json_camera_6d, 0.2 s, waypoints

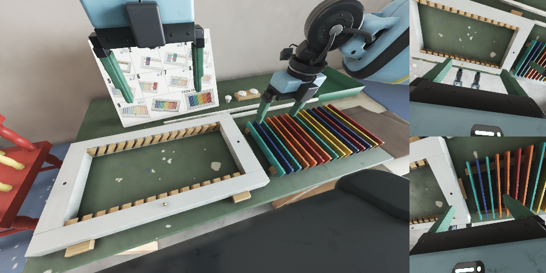R 211 -63 399, -4 64 76, 95 -20 22, 110. L -72 -84 241, 0 63 77, 96 -22 18, 110. Base. Camera 1259, 0 -63 -77
{"right": {"position": [0.211, -0.063, 0.399], "rotation": [-0.301, -0.737, 0.605, 0.953, -0.204, 0.224], "gripper": 0.110}, "left": {"position": [-0.072, -0.084, 0.241], "rotation": [-0.278, -0.742, 0.610, 0.960, -0.215, 0.177], "gripper": 0.110}, "base": [0.000, 0.000, 0.000]}

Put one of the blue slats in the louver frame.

{"right": {"position": [0.216, -0.067, 0.401], "rotation": [-0.287, -0.751, 0.595, 0.958, -0.215, 0.191], "gripper": 0.110}, "left": {"position": [-0.072, -0.084, 0.241], "rotation": [-0.278, -0.742, 0.610, 0.960, -0.215, 0.177], "gripper": 0.110}, "base": [0.000, 0.000, 0.000]}
